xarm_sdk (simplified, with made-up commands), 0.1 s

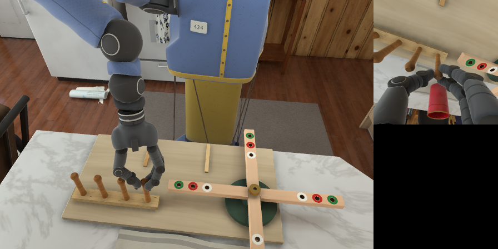R 764 -103 134, 33 12 -94, -35 94 0, 6, tips 0 -14 175, 15 16 177, -15 14 177. Base. Camera 1133 89 764, -68 -13 -72, -19 98 0
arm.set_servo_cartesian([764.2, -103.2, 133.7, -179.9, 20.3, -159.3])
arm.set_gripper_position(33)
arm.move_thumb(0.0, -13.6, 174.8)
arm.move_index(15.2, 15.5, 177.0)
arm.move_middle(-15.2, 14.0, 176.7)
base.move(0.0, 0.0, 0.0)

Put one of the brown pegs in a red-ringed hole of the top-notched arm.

arm.set_servo_cartesian([764.3, -102.6, 157.8, -179.8, 20.4, -159.3])
arm.set_gripper_position(1)
arm.move_thumb(0.0, 9.5, 163.1)
arm.move_index(15.2, -5.5, 168.0)
arm.move_middle(-15.2, -3.6, 169.1)
